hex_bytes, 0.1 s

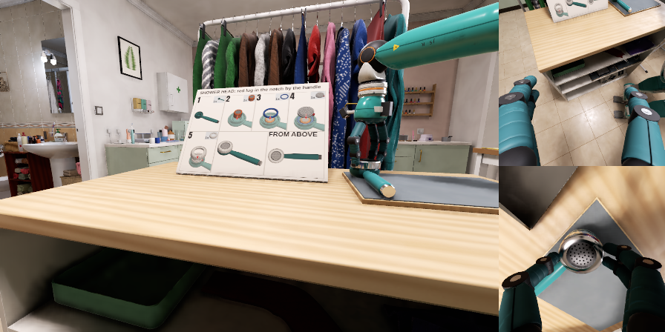R 288 66 535, 0 100 1, 85 0 53, 65, tips 0 -43 146, 12 40 147, -12 38 147. L -421 -104 62, 46 66 60, 75 6 -65, 126, tips 0 75 145, 12 -74 147, -12 -74 147. Base. Head -45 9. Camera 984, 0 16 99, 100 0 0

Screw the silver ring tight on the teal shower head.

8058038067FC803A1D7FC8008138008007E980A800827803800800800800800800000800800800800800800800800800800800800800800
